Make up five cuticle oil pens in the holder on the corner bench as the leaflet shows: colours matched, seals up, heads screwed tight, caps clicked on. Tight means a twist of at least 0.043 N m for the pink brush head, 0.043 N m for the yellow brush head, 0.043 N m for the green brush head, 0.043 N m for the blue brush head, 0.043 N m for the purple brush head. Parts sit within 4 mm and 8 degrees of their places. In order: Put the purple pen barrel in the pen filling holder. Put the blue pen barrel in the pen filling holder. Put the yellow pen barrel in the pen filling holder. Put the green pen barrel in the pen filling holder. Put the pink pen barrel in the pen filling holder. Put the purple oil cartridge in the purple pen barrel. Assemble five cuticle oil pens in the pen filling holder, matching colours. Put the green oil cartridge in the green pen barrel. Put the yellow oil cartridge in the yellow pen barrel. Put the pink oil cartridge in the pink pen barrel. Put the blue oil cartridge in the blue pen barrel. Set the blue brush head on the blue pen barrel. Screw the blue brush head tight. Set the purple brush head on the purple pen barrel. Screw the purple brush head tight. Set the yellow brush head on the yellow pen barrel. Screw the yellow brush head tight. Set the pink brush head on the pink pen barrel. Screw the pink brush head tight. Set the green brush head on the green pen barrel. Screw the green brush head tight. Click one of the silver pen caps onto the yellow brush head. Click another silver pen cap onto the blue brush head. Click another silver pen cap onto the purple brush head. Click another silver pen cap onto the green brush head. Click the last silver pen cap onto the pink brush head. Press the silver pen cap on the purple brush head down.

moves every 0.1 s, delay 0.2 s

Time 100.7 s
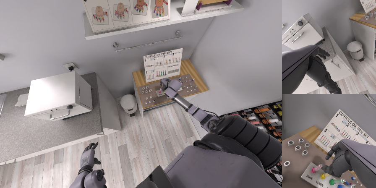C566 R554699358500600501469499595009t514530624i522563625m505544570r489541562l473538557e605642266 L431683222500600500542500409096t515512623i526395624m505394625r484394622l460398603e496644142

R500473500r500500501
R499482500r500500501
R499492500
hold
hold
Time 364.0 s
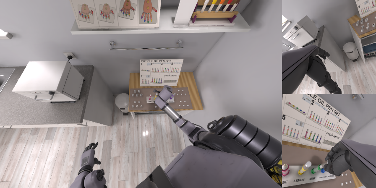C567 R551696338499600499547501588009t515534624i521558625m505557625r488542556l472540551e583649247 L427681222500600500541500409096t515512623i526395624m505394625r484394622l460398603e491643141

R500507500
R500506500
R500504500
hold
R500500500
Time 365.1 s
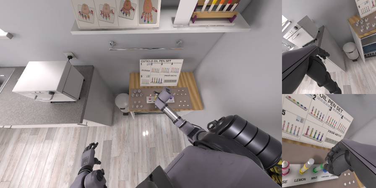C567 R551702338499600499547501588008t516535624i521559625m505557625r488543556l472540551e582649246 L427681222500600500541500409096t515512623i526395624m505394625r484394622l460398603e491643141

R501509497
R501511496
R501511495
R500510496
Rm500491495
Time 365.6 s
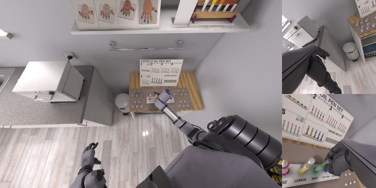C567 R550708340499600500547501588007t515534624i521558625m505555624r488543556l472540551e580654248 L425686224500600500540500409096t515512623i526395624m505394625r484394622l460398603e489647144

R500507497
Ri499485494m500493496
hold
hold
R501507497
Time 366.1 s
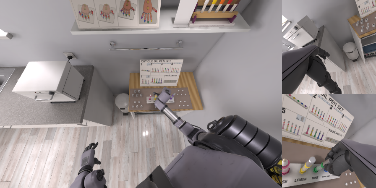C567 R550708340499600500547500588007t515534624i521559625m505554623r488543556l472540551e580654247 L425686224500600500540500409096t515512623i526395624m505394625r484394622l460398603e489647144

R501508496
R501509496
R500509496
R500508497m500494498
hold
hold
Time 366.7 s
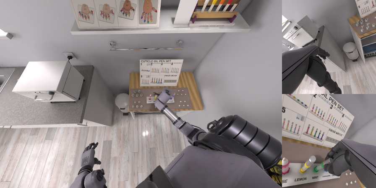C567 R550709340499600500547500588007t515534624i521559625m505554623r488543556l472540551e580654247 L425686224500600500540500409096t515512623i526395624m505394625r484394622l460398603e489647144

hold
R500504498
R500502500t502518494i499488496m500496499
R500501501499499500500t501506498i500496498m500498499
R500501501500498500500t500499500i500500499m500500499
R500501500500498500500i500501500m500501500
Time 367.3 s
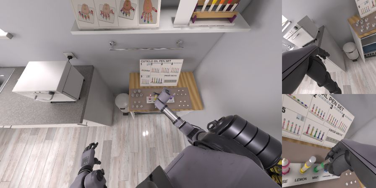C567 R551705338499600500547501588007t515535624i522560626m505554624r488543556l472540551e582650245 L427681222500600500541500409096t515512623i526395624m505394625r484394622l460398603e491643141

R500501499
Rt500500499i500501500m500502500
Rt500498500i500502500m500504500
Rt500493500i501507500m500510501r500499503l500499502
Rt500492501i501507500m500512502r500498506l500499504
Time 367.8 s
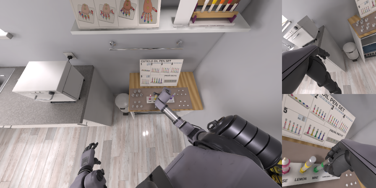C567 R551705338499600499545501589012t515532624i522562626m505556623r488543556l472540551e582650245 L427681222500600500541500409096t515512623i526395624m505394625r484394622l460398603e491643141

Rt500495500i500504499m500508501r500497507l500499504
Rt500500501i500500499m500502501r500499505l500499505
R500500500500501500500t500498500i500502500m500503500r500499504l500499504
R500500500500502500500l500499503
Rm500503500r500500502
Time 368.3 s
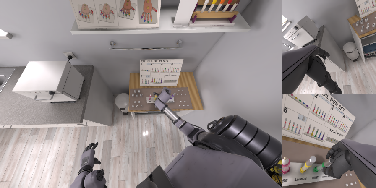C567 R551705338499600499545501589027t515526625i522568625m505567625r489540564l473538557e582650245 L427681222500600500541500409096t515512623i526395624m505394625r484394622l460398603e491643141

Rl500500501
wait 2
R500495500
R500489500
R500485501
R500485501500500499500
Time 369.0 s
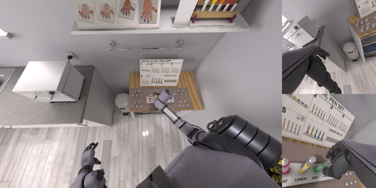C567 R551704338499600499546501589032t515523624i523570625m505570625r489540566l473538559e582650246 L427681222500600500541500409096t515512623i526395624m505394625r484394622l460398603e491643141

R499486500
R499488500
R500493500
R500498500501500500500
hold
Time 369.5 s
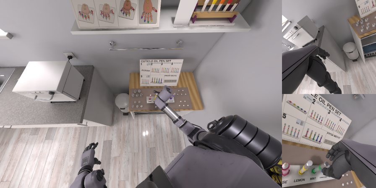C567 R551697338500600499546500589032t515523624i523570625m505570625r489540566l473538559e583649246 L427681222500600500541500409096t515512623i526395624m505394625r484394622l460398603e491643141

hold
Rt500502500i500498500m500499500
Rt500505500i500495500m500495500
hold
Rt500504500i500495500m500495500
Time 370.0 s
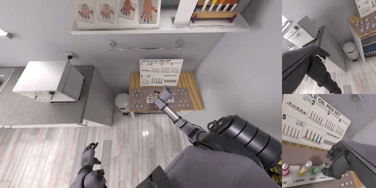C567 R551696338500600500546500589031t515524624i523570625m505570625r489540566l473538559e583649246 L427681222500600500541500409096t515512623i526395624m505394625r484394622l460398603e491643141

Rt500504500i500495500m500495500
Rt500504500i500495500m500495500
Rt500504500i500495500m500495500
Rt500504500i500495500m500495500
Rt500504500i500496500m500496500
